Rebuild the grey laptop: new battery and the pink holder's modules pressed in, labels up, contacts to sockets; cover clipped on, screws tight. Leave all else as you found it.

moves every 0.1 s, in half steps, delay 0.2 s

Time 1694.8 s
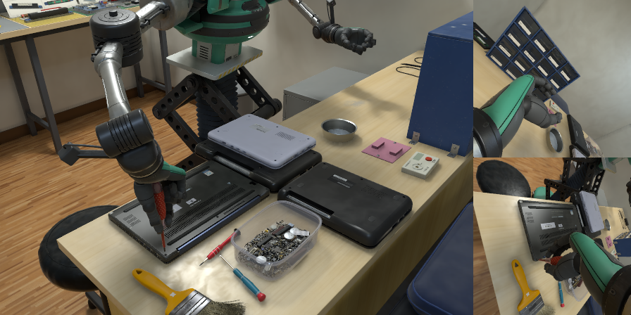C531 R463622396513597480498520598010t516533624i524558625m506556625r490544556l478542551e441556459 L590594575479500402402500521042t515482624i523425626m506425625r490460566l479461560e535562691

R493500497499390504500
R494500495499390502500
R497500497499388502500
R498500496499388502500
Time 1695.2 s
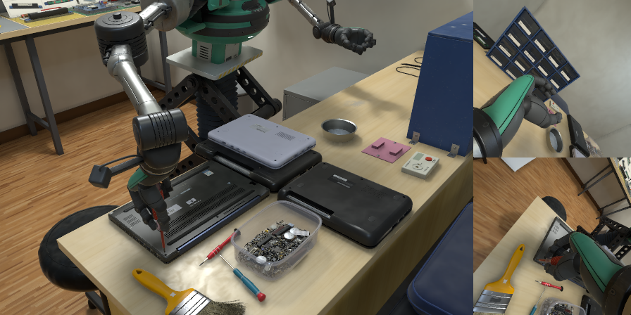C531 R462622395523597496427520566010t516533624i524558625m506556625r490544556l478542551e442556459 L590594575479500402402500521042t515482624i523425626m506425625r490460566l479461560e535562691

R501500496500390500500
R503500497500390500500
R503500500498388499500
R503500500498392499500e466444524
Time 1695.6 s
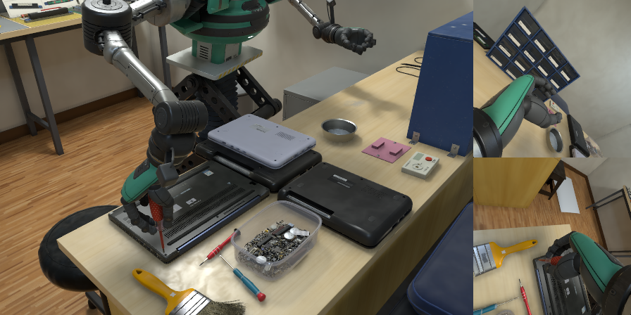C531 R462622395519597514402520492010t516533624i524558625m506556625r490544556l478542551e435549461 L590594575479500402402500521042t515482624i523425626m506425625r490460566l479461560e535562691

R502500501500426500500
R500498500500470500500
hold
R501500498
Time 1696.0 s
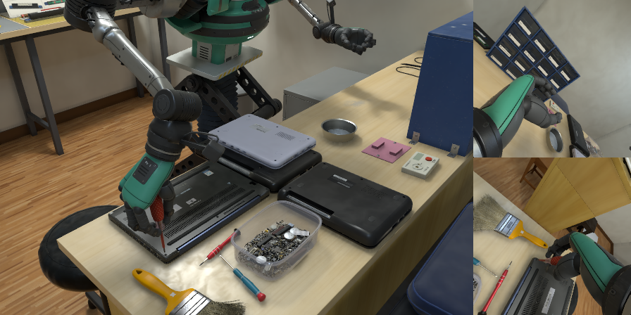C531 R462622395505597524432520430010t516533624i524558625m506556625r490544556l478542551e428539465 L590595575478500402402500522042t515482624i523425626m506425625r490460566l479461560e535562691

hold
R503502500
R503506500
R503506500
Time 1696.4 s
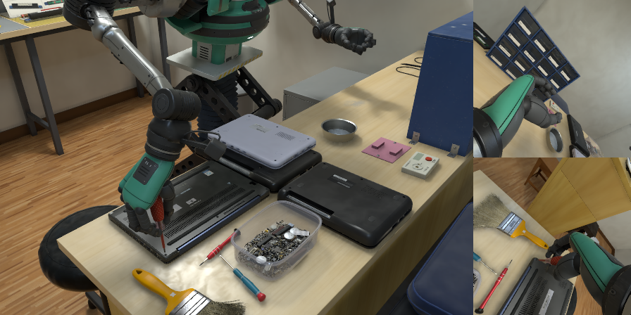C531 R462622395504597524433520429010t516533624i524558625m506556625r490544556l478542551e428539465 L590594575478500402402500522042t515482624i523425626m506425625r490460566l479461560e535562691

hold
R500502500
R500504500
R500504500
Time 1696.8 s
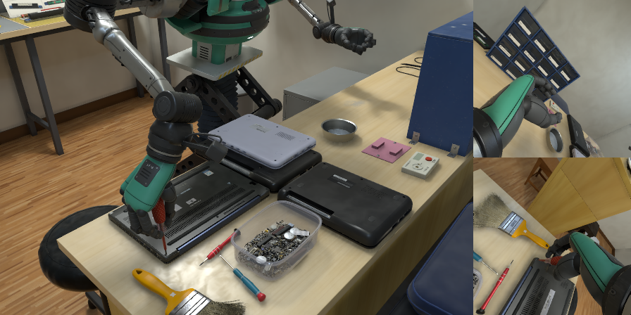C531 R463623395505597524433521429010t516533624i524558625m506556625r490544556l478542551e428539465 L590595575479500402402500521042t515482624i523425626m506425625r490460566l479461560e535562691

hold
hold
R499500502
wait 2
R499500502
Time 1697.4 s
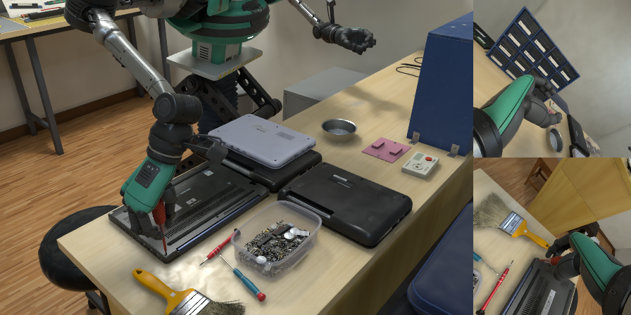C531 R463624395505597524433520429010t516533624i524558625m506556625r490544556l478542551e429540465 L590595575479500402402500521042t515482624i523425626m506425625r490460566l479461560e535562691

hold
Rt500517494i497491497m500494497
R498500499500502500500
R498502499500514500500
R499504502500530500500
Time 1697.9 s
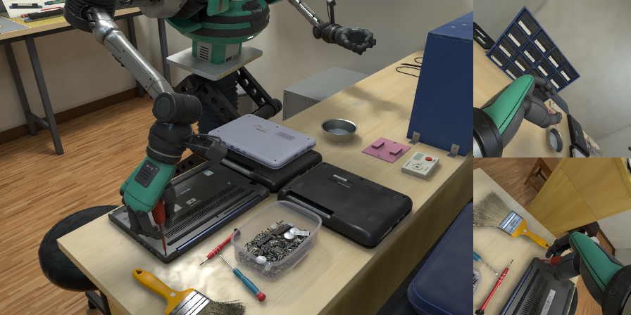C531 R462624395505597524433520429010t516533624i524558625m506556625r490544556l478542551e428539465 L590594575479500402402500521042t515482624i523425626m506425625r490460566l479461560e535562691

R499504502500548500500
R499504502501562498500
R499506502501576498500
R499504502503586500500
